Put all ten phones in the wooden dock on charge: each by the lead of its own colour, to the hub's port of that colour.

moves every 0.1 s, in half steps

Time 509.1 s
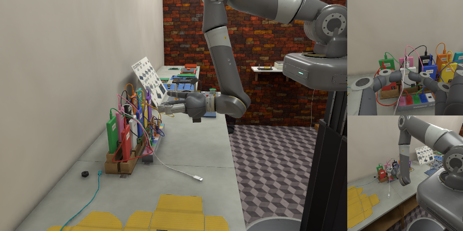C520 R485578488403510522523511597013t500481658i530625657m500517660r470625657e534478499

R525540406507526482500e484538433
R524546405503526472500e490524437
R529546416495524463500e497506462
R535542430488520453500e503492497
R539536444481516447500e506482539
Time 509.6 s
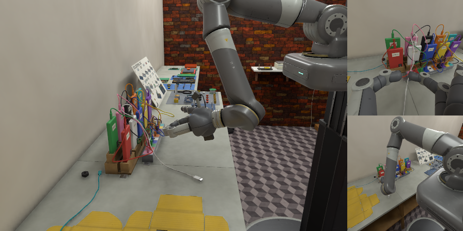C520 R493590465417537543546500589013t500481658i530625657m500517660r470625657e531482487

R539532459476512445500e509482570
R537528471473510442500e513486595
R539526479468508442500e517496606
R538524486467506444500e521508615
R535522491468506446500e524522616
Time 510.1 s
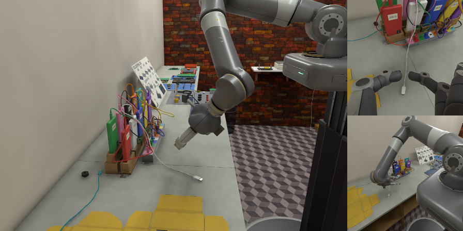C520 R505599457454582535554495584013t500481658i530625657m500517660r470625657e535481510

R535522496466506447500e528536610
R533524497466506447500e529546603
R524532496469506453500e524560581
R517546493474506461500e516570556
R508556492482504473500
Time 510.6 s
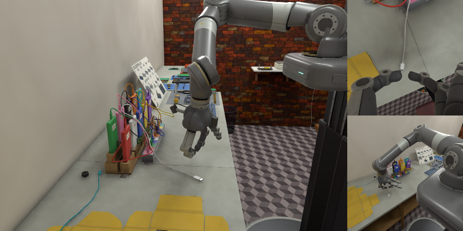C520 R514608454497599510556493583013t500481658i530625657m500517660r470625657e540494531

R499558494489502485500
R497546497
R497528497e495526498
R497514499
hold
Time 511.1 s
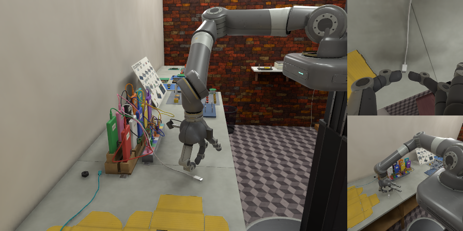C520 R514618452504600506556493583013t500481658i530625657m500517660r470625657e540504532

R501500502500500500500
hold
hold
R497510503
R492522508
R490534511
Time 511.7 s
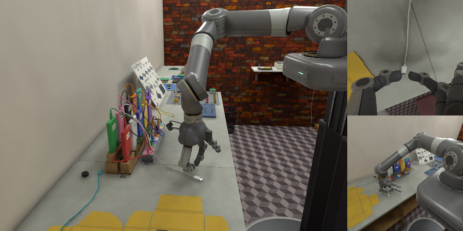C520 R513621453504600506556493583013t500481658i530625657m500517660r470625657e540506532

R490544511500502500500e503538503
R492542508
R497534503
R501524502
R500512500
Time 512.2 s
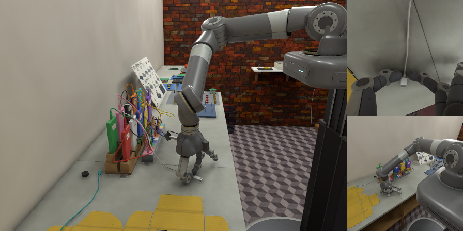C520 R512631455504600506557493582013t500481658i530625657m500517660r470625657e540513531

R500506500
hold
Rt500500501
hold
Rm500498500
Rt500503501m500495500
Rt500504501
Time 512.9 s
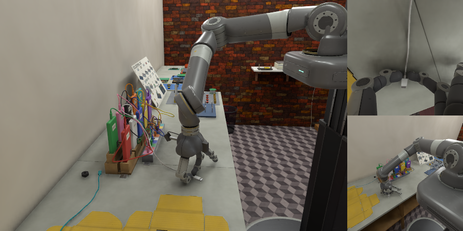C520 R512631455504600505557494582009t500482657i530625657m500515660r470625657e540513531

Rm500495500
Rt500503501m500495500
Rt500503501m500495500
Rt500503501m500495500
Rt500503501
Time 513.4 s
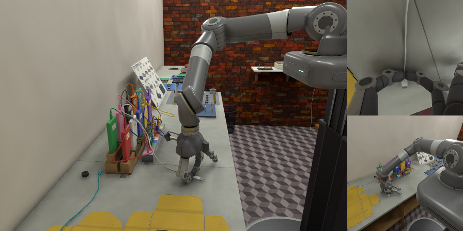C520 R511631455504600505557494582000t500487657i530625657m500508660r470625657e540513531

Rt500504501m500499500
hold
Rt500501499m500496498
Rt500502498i500498502m500493496r500497503
Ri500497503r500495505
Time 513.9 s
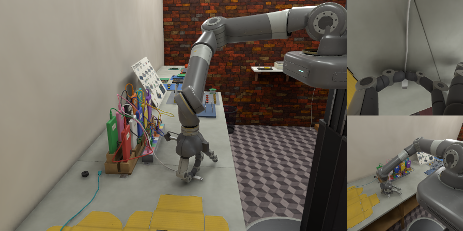C520 R512631455504600505557493582000t500488657i530624658m500508661r470624658e540513531

Ri500496503r500494505
Rr500496503
Ri500498501r500499501
Ri500496503r500498501
hold
Rr500498501
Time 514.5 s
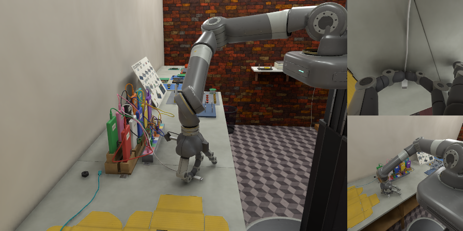C520 R512631455504600505557493582000t500488657i530618662m500508660r470617663e540513531

Rr500499501
R501498502
R501490502
R500480500
R502472499i500499501r500499501
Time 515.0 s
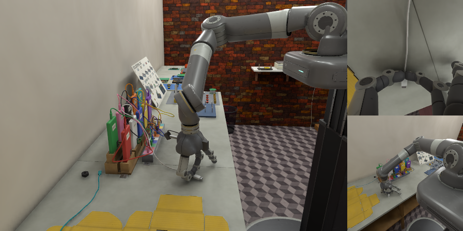C520 R512629455504600506557493582000t500487657i530616664m500508660r470616664e540512532

R500474500i500497502r500498502
R500480500i500496503r500497502
R500488500r500499501
Ri500497502r500501499
Rr500500499
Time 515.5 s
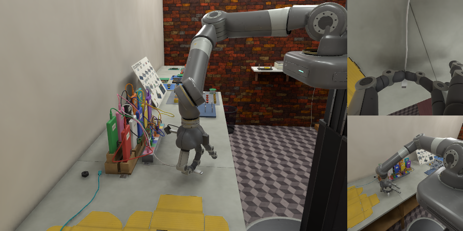C520 R512624455504600506557493582000t500487657i530613666m500508660r470616665e540508532

Rr500501499
Rt500512497i500505497r500505496
Rt500515493i500512491r500505496
Ri500512490r500505496
Ri500509492m500491495r500505496
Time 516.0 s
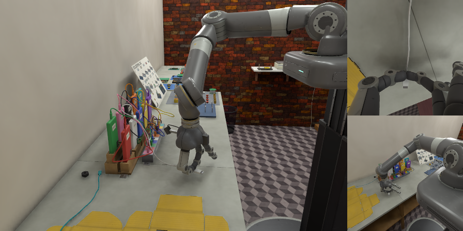C520 R512624455504600506557493582000t500492658i530620661m500511661r470613666e540508532

Ri500506495m500489495r500505496
hold
Rr500505496
hold
hold
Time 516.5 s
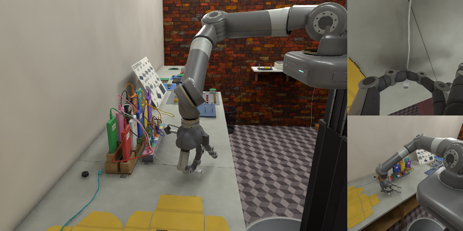C520 R512624455504600506557493582000t500492658i530627655m500511661r470618663e540508532

hold
hold
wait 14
R501492502e502502506
R499482507
R495470519502498506500
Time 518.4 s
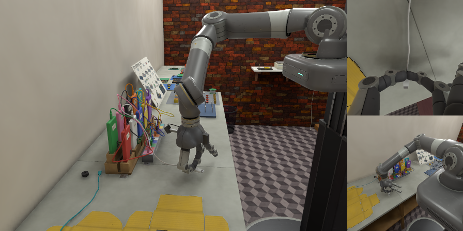C520 R512623456504600506557493582000t500492658i530626655m500511661r470620661e540507533

R489460531507496510500
R484462544513494520500e507454512
R474464555520490531500e508450509
R470470561525486542500e504450500
R474476561530484548500e502460495
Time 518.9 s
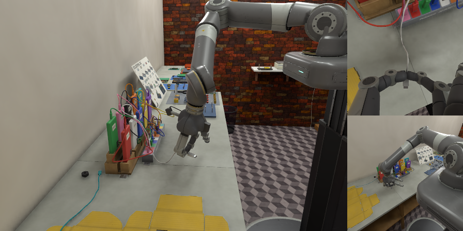C520 R506613469479596519551494586000t500492658i530626655m500511661r470620661e543494536

R480476561529482553500e499472492
R489482561527482554500e498490494
R495484563526480554500e497508499
R499488564523480553500e498530505
R501488563522480556500e502550514
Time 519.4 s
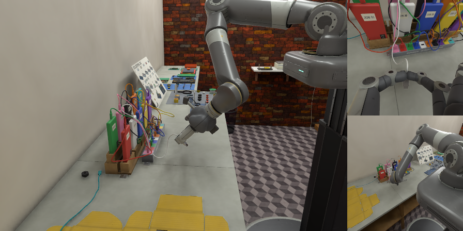C520 R501607487433567531538495592000t500492658i530626655m500511661r470620661e543493537

R504492564520480557500e510570524
R508494564518480557500
R506492565516480558500
R497500564514480553500
R484506564511482545500
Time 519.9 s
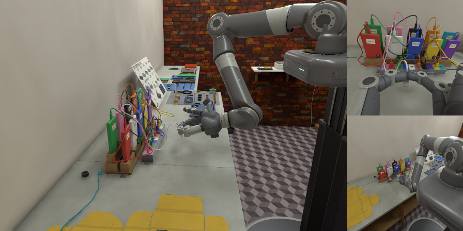C520 R501604504405520522522496598000t500492658i530626655m500511661r470620661e549511546

R464514557508488534500
R444520548504494520500e493520488
R436520534502498510500e477502473
R440518524501500502500
R458512514
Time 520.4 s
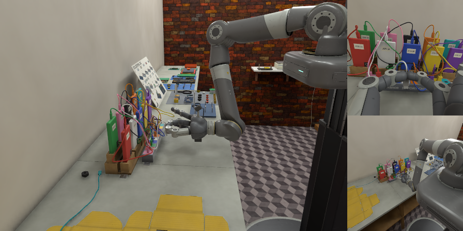C520 R487608515401502516516495599000t500492658i530626655m500511661r470620661e547516543

R478506505
R492502501
hold
hold
hold
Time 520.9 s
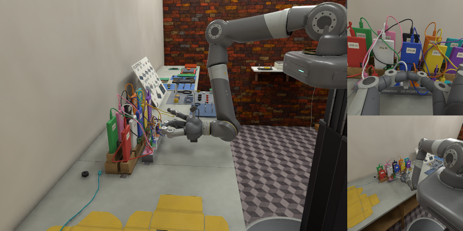C520 R484609516401502516516495599000t500492658i530626655m500511661r470620661e546516541

R492500497501500502500
R482500495502500504500
R478500494502500504500
R477498497502500504500
R478498499
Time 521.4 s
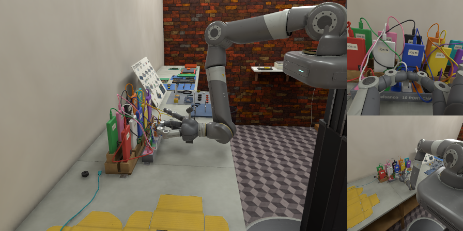C520 R479609515401499516516494599000t500492658i530626655m500512661r470620661e545517540

R478498501
R479498502
R483498505
R490500507
R494500507e495496493
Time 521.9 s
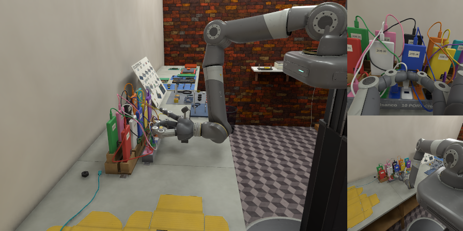C520 R474609516401499516516494599000t500492658i530626655m500512661r470620661e544516538

hold
hold
R501500502
hold
hold
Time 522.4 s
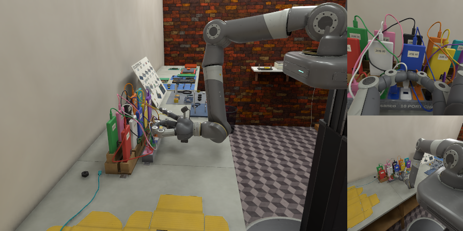C520 R474608517401499516516494599000t500492658i530626655m500512661r470620661e543516537

hold
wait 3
R500504500
R500508500
R502510499502500499500
R503510501
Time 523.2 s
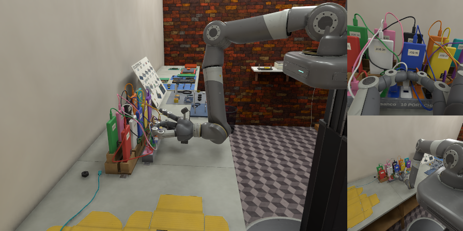C520 R474610517401499516516494598000t500492658i530626655m500512661r470620661e544517537

R501510502
R500510500
R497510499
R496510500
R496508502
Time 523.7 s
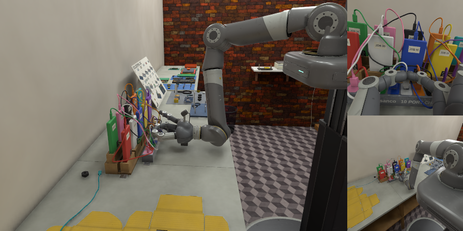C520 R474613517401499516516493598000t500492658i530626655m500512661r470620661e544519536

R499510503500500500500r500504496
R502510504
R505508507
R505510507
R505512507r500505496
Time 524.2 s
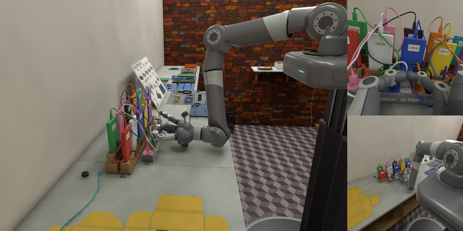C520 R474614517401499516516493598000t500492658i530626655m500512662r470619662e544521536

R505514507
R504516505
R502516504r500504496
R503520501r500503497
R503524501
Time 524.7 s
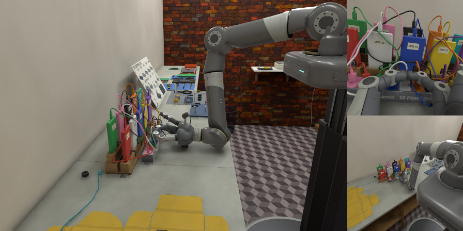C520 R475615518401498516516493598000t500492658i530626655m500512662r470625657e544523537

R498502501499500498500
R501502502
hold
hold
hold
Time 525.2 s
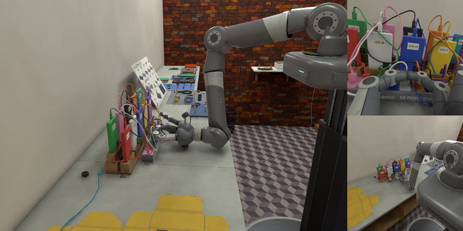C520 R475615518401498516516493599000t500492658i530626655m500512662r470626656e545522537

hold
hold
R503502501t500488500i500498501m500504498r500499501
Rt500482500m500512498
Rt500479500i500499501m500515498
R500500500t500480501m500511500r500499501
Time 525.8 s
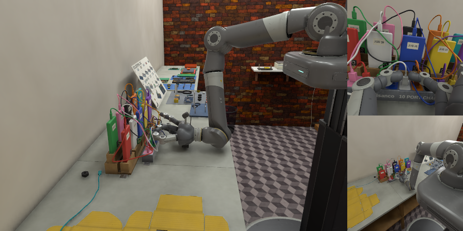C520 R475615518401499516516493598016t500480657i530625657m500520660r470625656e545522537

Rt500485500m500503500
hold
Rt500491501m500498501
R499498494
R508496492t500494503
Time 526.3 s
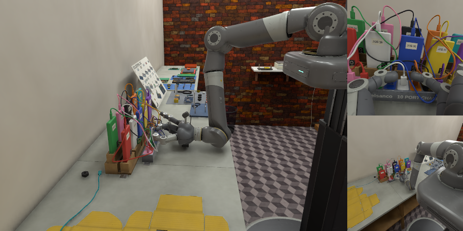C520 R475615519401499516516493598027t500472655i530625657m500522660r470625657e545522538

R515494489500500500500t500495504
R530488485t500496504
R548482490t500505501
R567472493t500507500e524494535
R584464488500500500500t500507499e530492544
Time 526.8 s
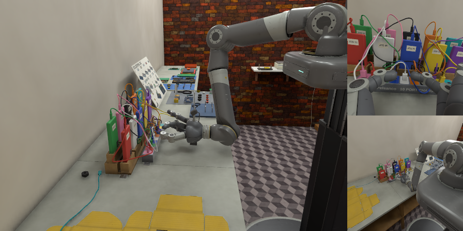C520 R486611516401499516516493598028t500471658i530625657m500522660r470625657e549520543

R586462478503498497500e525484537
R575462468509494490500t500503500e511470521
R554470453516488478500e484446487
R528482433523484466500t500501500e448418440
R506488417530482459500
